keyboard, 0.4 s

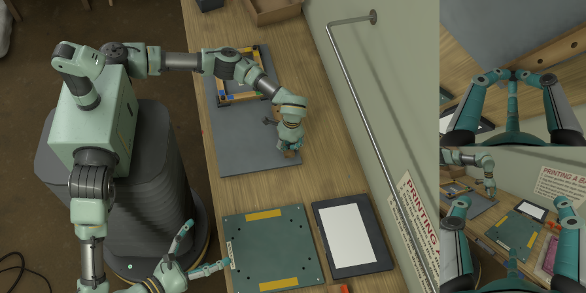R -101 1062 320, 74 25 62, 52 38 -77, 142, tips 0 -82 147, 71 41 147, -71 41 147. L 165 1303 771, 0 100 0, -16 0 99, 11, tips 0 14 146, 11 -6 146, -12 -7 146. Base. Camera 1347, -5 86 51, 100 6 0

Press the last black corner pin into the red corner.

L> a7 r39 w13 k1 l2 z9
